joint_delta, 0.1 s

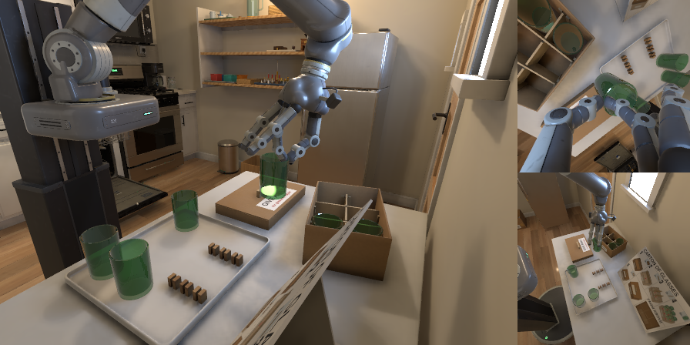R joints -23 40 -20 91 -19 77 121, 593 40 227, -22 -19 -96, -72 -64 29, 0, tips 0 -11 175, 30 106 172, 0 9 177, -30 98 175. Torso joints 863. Base. Camera 729 -565 421, -30 88 -36, 94 33 1

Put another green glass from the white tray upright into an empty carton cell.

R503562507389487554476500t500519491i500502498m500471484r500500500 B500500500
